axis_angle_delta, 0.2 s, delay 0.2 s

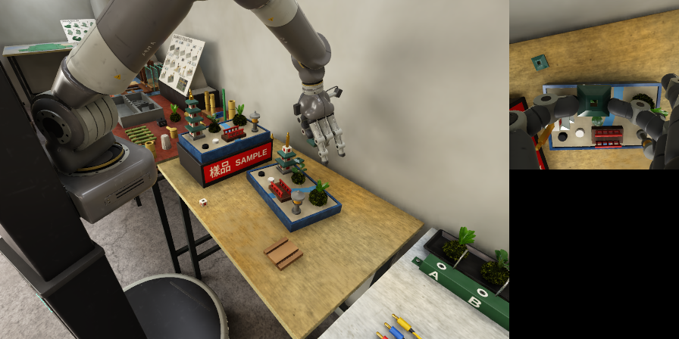R 579 -347 175, 17 -12 -98, -57 -82 0, 34, tips 0 -30 158, 30 95 176, 0 27 161, -30 95 177. Base. Camera -175 -585 581, 70 44 -56, 54 -84 0

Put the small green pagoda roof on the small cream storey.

position: -1.2 7.8 4.2; rotation: 0.16 0.04 0.99 3.7; gripper: 2.0; thumb: 0.0 0.5 -0.2; index: 0.0 0.0 0.0; middle: 0.0 -0.8 -0.3; ring: 0.0 0.0 0.0
base: 0.0 0.0 0.0
